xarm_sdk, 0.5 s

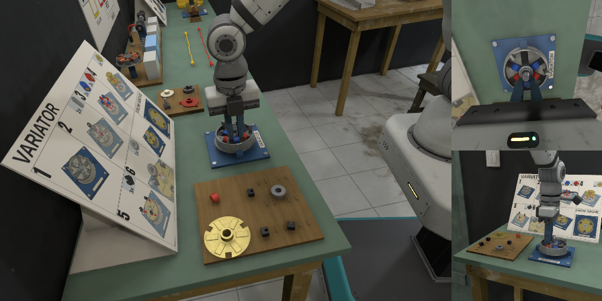R 566 11 49, -1 0 -100, -98 -22 1, 13. Camera 531 534 451, 9 -75 -66, -100 -4 -9
arm.set_servo_cartesian([565.8, 10.8, 49.5, 179.6, 0.0, -77.3])
arm.set_gripper_position(99)

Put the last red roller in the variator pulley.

arm.set_servo_cartesian([566.2, 10.8, 59.5, 179.6, 0.0, -77.3])
arm.set_gripper_position(215)
